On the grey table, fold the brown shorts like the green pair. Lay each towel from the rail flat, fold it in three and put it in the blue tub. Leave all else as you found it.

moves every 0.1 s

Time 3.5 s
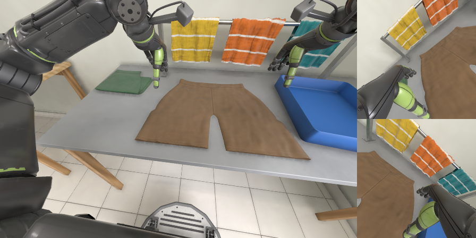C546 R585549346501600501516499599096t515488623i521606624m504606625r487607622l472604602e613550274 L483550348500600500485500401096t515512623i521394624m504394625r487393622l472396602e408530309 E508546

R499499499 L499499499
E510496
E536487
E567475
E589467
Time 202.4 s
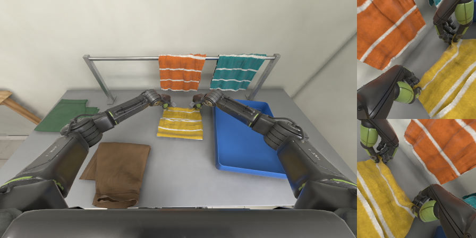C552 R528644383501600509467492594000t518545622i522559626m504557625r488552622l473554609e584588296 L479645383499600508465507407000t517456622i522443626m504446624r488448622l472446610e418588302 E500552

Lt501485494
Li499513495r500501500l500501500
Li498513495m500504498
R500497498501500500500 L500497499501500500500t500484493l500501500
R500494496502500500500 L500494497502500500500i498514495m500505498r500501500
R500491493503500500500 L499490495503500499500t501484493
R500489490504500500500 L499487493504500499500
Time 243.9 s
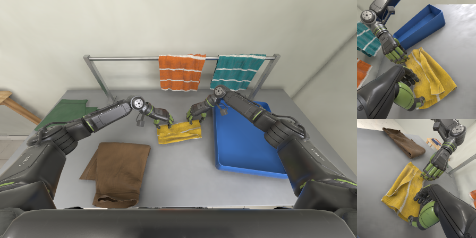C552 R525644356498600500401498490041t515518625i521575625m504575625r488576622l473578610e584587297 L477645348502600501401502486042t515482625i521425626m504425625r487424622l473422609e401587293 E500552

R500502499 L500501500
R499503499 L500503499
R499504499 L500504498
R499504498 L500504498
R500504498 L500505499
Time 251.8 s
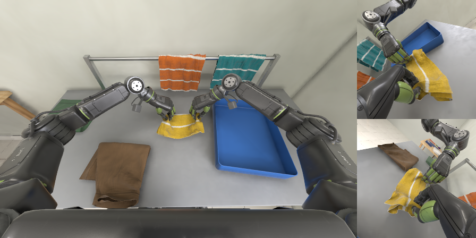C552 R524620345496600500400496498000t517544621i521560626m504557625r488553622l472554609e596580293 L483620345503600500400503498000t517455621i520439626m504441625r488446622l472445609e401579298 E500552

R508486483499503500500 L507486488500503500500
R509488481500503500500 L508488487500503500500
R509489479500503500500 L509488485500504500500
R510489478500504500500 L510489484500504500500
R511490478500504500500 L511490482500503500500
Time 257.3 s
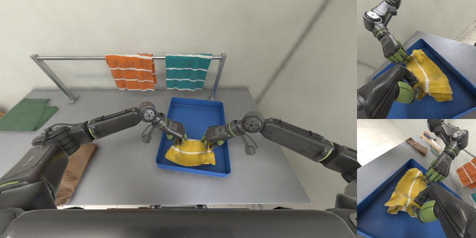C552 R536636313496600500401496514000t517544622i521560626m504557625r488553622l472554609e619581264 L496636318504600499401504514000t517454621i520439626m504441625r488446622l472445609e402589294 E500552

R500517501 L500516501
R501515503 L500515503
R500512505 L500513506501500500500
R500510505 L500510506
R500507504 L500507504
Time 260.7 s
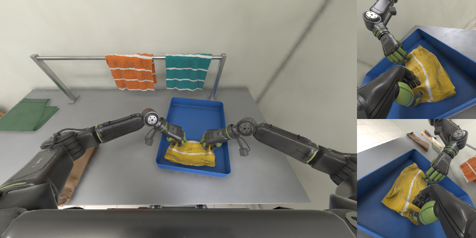C552 R538648316497600500401497514018t515530625i521563625m504563625r487563622l472564609e616586265 L495648322504600500401504514019t515470624i521437625m504437625r488437622l473436609e405594292 E500552

Rt500499500i500501500m500501500r500502500l500502500 L497499499t500501500i500499500m500499500r500498500l500497500
R501499499t500495500i500506500m500506500r500506500l500506500 L497499499t500505500i500495500m500494500r500494500l500494500
R502499499t500499500i500501500m500501500r500501500l500501500 L497499499t500500499i500499500m500499500r500499500l500499500e499496502
R502499499t500494500i500506500m500506500r500506500l500506500 L497499500t500506500i500494500m500494500r500494500l500494500
R502500499t500499500i500501500m500501500r500501500l500501500 Lt500503500i500499500m500499500r500499500l500499500
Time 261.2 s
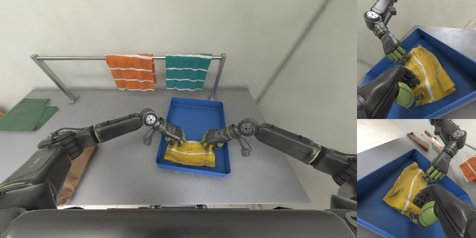C552 R539648316497600500401497514027t515526625i521568625m504568625r487568622l472570609e617586264 L493648323504600500401504514027t515474624i521432625m504432625r487432622l472430609e404593292 E500552

R502500499t500494500i500506500m500506500r500506500l500506500 L497499499t500506500i500494500m500494500r500494500l500494500
R502499499t500499500i500501500m500501500r500501500l500501500 L497499499t500501500i500499500m500499500r500499500l500499500
R502499498t500494500i500506500m500506500r500506500l500506500 L497499499t500505500i500494500m500494500r500494500l500494500
R502499498 L497499500
Rr500504500
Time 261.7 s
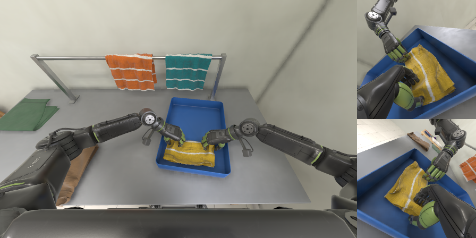C552 R541648316497600500401497514040t515519625i521575625m504575625r487575622l472577609e617585263 L492648323504600500401504514040t515480624i521426625m504425625r487425622l472423610e403592292 E500552

L498499499
hold
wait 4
R499499500
hold
hold
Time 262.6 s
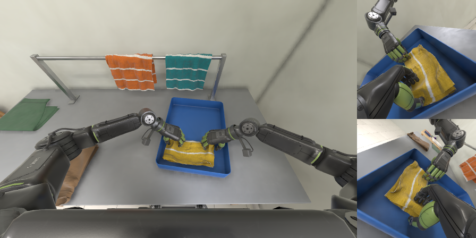C552 R541648316497600500401497514043t515518625i521576625m504576625r487576622l472578609e617585263 L492648323504600500401504514043t515482624i521424625m504424625r487423622l472422610e402592292 E500552

R499498499
R499495499 L500495499
R499491499 L500491499
R500486499 L499486500
R500482499 L499482500
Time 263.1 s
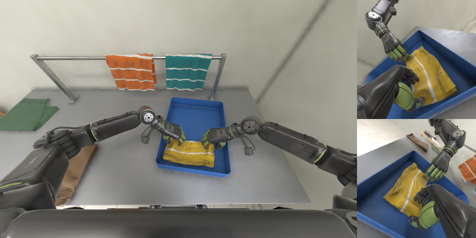C552 R541644316497600500401497514043t515518625i521576625m504576625r487576622l472578609e618584263 L492644323504600500401504514043t515482624i521424625m504424625r487423622l472422610e402591292 E500552

R500479500 L499480500
R500478501500499500500 L499479500
R501479504e502490505 L498478503500499500500
R501478507500499500500 L497478505
R502479508500499500500 L496479508500498500500
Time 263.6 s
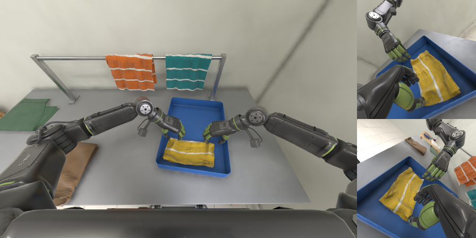C552 R541632318497600500401497513043t515518625i521576625m504576625r487576622l472578609e619579265 L491633325504600500401504513043t515482624i521424625m504424625r487423622l472422610e401586294 E500552

R503480510500499500500 L495480509
R504482511500499500500 L495481510
R503484512500499500500 L496484510500499500500
R502487510500499500500 L497488508
R502490507 L497491505
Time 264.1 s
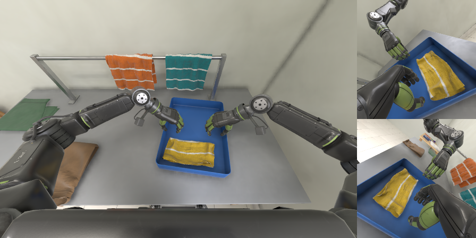C552 R543624324496600500401496511043t515518625i521576625m504576625r487576622l472578609e618577268 L489624330504600500401503511043t515482624i521424625m504424625r487423622l472422610e401582296 E500552

L498495502
R500498500
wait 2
R499498499 L499498499
R499494499e500494501 L499494499e500493501
R499486499e500486501 L499486499e500485501
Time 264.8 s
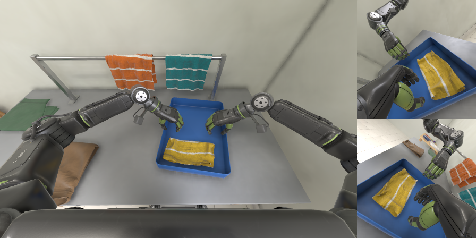C552 R544623325496600500401496511043t515518625i521576625m504576625r487576622l472578609e618577269 L489624330503600500401503511043t515482624i521424625m504424625r487423622l472422610e400581297 E500552

R500479499e500481501 L499479500e500480501
R500478499e500481501 L499479499e501480501
R499483499e499483500 L500483499e501483500
R499490499e499490500 L500490499e501490500
hold
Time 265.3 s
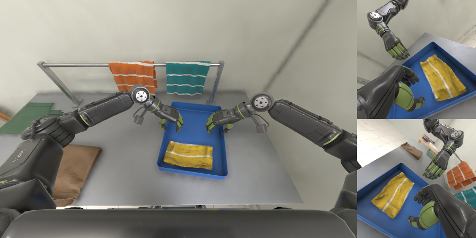C552 R544623325496600500401496511043t515518625i521576625m504576625r487576622l472578609e618577269 L489623331504600500401504511043t515482624i521424625m504424625r487423622l472422610e400581297 E500552

hold
hold
hold
R500498501501502500500t500502500i500498500m500498500r500498500l500499500 L498498500500497500500t500499500i500502500m500502500r500502500l500501500
R500498504501505500500 L496498502501493500500t501495500m500501500
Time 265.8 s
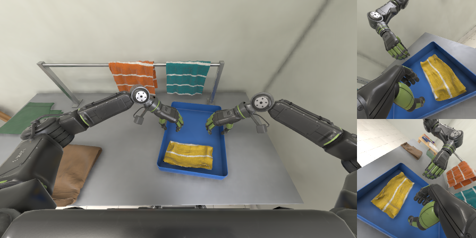C552 R544623325496600501401496512042t515518625i521576625m504576625r487576622l472578609e618576268 L489623331503600500400503509042t515482624i521425625m504424625r487424622l472422610e400581296 E500552

R501497507502508500500 L495497504502490499500t500499500i499500500
R501496509502510500500 L494496505502487499500i499500500m500501500
R502496511503512500500 L492496507502484500500
R502496513503513500500 L492496508503483500500i500501500
R503496513503513500500 L492496509503483499500
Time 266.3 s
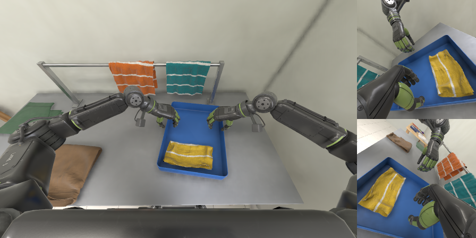C552 R545622331497600505405495531039t515520625i521574625m504574625r487575622l472577609e619576267 L486622335503600505402504483040t515481624i520426625m504426625r487425622l472423610e395580293 E500552

R504496514503513500500 L492496510503483499500
R504496514503514500500 L492496511503482500500
R504496514503514500500 L493496511503482500500
R504496514503514500500 L492496512503482499500
R504496515503514500500 L492496512503482499500
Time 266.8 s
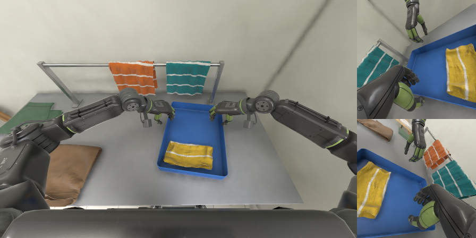C552 R548620340498599511417492555039t515520625i521574625m504574625r487575622l472577609e620575267 L482620342502599511413507451039t515481624i520426625m504426625r487425622l472423610e392581290 E500552

R505496515504513501500 L491496513504483498500
R506496515505513503500 L491496513505485496500
R508496515506513506500 L490496513506486494500
R510496516508513508500 L489496514507487492500
R511497516509513509500 L488496516508487491500
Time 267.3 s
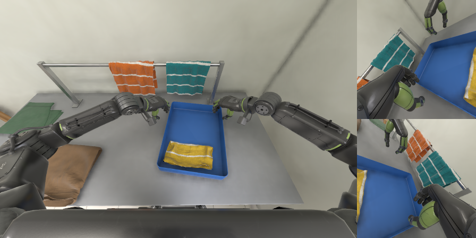C552 R552618349494597522434479573039t515520625i521574625m504574625r487575622l472577609e620576264 L477618350507597522432521430039t515481624i520426625m504426625r487425622l472423610e390584286 E500552

R510496517509513510500 L489497516509487490500
R510496517508513509500 L490497517509487490500e499512489
R509497517508513509500 L492498518508487491500
R505499517508512510500 L494498518508488490500
R503500517508511511500 L496500517507489489500
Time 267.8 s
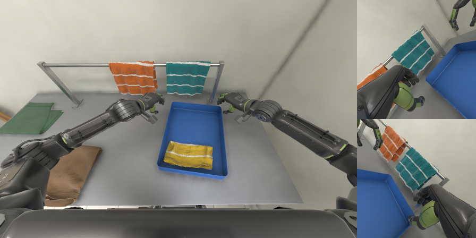C552 R557617360484590540459457580039t515520625i521574625m504574625r487575622l472577609e620582260 L472617361518590539457543421039t515481624i520426625m504426625r487425622l472423610e390592280 E500552

R502500517506509513500 L497501518506491487500
R502502518505506516500 L498503518506494485500
R502504519505505517500 L498504518505495483500
R501505518505505516500 L498504518505495483500
R501504515504505516500 L498504515504495484500
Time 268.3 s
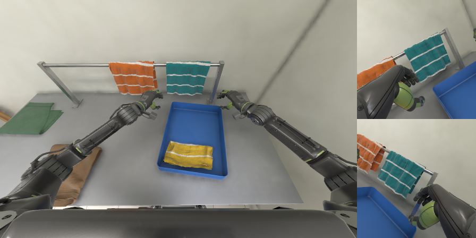C552 R558619371465578552484441579039t515520625i521574625m504574625r487575622l472577609e614593260 L472619372537578551482559422039t515481624i520426625m504426625r487425622l472423610e396604275 E500552

R501503512503506516500 L498504512503495484500
R501502510500507515500 L498504510500493484500
R500503508496508515500 L499503508496492485500
R499502508494508515500 L500502507494492486500
R499502508493508514500 L499502507493491486500
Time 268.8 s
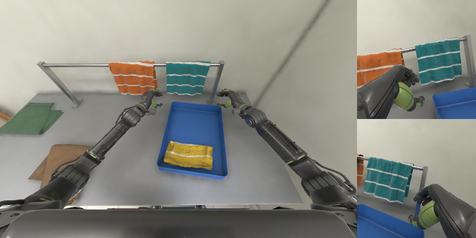C552 R558621377450567556513442581039t515520625i521574625m504574625r487575622l472577609e605604260 L472621379552567554510558419039t515481624i520426625m504426625r487425622l472423610e407614270 E500552

R499501507494508514500 L500501507494491485500
R498501506494508514500 L500502507494492486500e520510500
R498502506494509514500 L501502507494492486500e519508501
R498501506494509514500 L501501506494492485500
R497502506493508514500 L501502505493492485500
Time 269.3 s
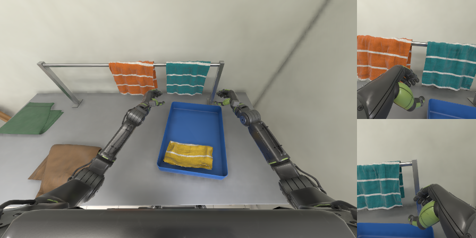C552 R557622381442558557540459582039t515520625i521574625m504574625r487575622l472577609e593614260 L473622383561558554537540416039t515481624i520426625m504426625r487425622l472423610e418620269 E500552

R497501506494508514500 L502501505493491486500
R497501505494508514500 L502501505494491486500
R497502504494508514500 L502502504494492486500e520504501
R497501503494508514500 L503502503494492486500e513501503
R496500503493509515500 L503501503494491486500e512501504
